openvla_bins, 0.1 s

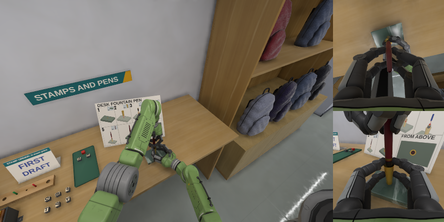R -72 234 850, -75 -36 56, 66 -49 57, 8, tips 19 -11 146, 18 13 146, -18 16 147, -18 -14 147. L -70 179 785, 0 75 66, 98 -14 16, 8, tips 19 12 146, 18 -12 146, -18 -5 143, -18 5 143. Base. Camera 806, 0 -75 -66

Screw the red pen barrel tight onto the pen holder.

128 128 128 128 129 129 18 128 126 129 128 131 129 128 131 129 128 125 129 128 128 128 128 128 128 15 128 131 129 128 124 129 128 125 129 128 131 129 128 128 128
